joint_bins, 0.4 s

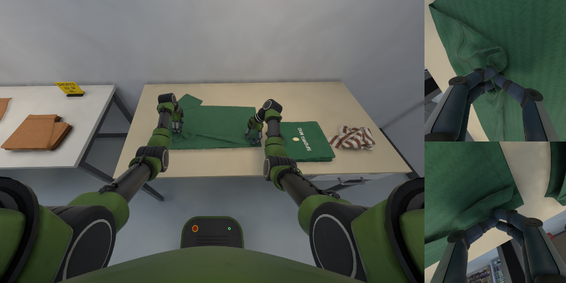R joints 9 34 60 33 -100 125, 597 -248 834, -44 0 -90, -47 -85 23, 0, tips 0 -6 141, 12 7 143, -12 7 144. L joints 1 40 53 11 -76 164, 675 212 836, -37 -1 -93, 89 -27 -36, 0, tips 0 6 142, 12 -6 144, -12 -5 143. Torso joints 614. Base. Head 0 57. Camera 105 0 1606, 54 0 -84, 0 -100 0

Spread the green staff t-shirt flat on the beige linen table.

128 113 159 130 121 130 0 128 128 128 128 128 128 128 128 128 128 121 147 128 118 130 0 128 128 128 128 128 128 128 128 128 128 128 128 128 128 128
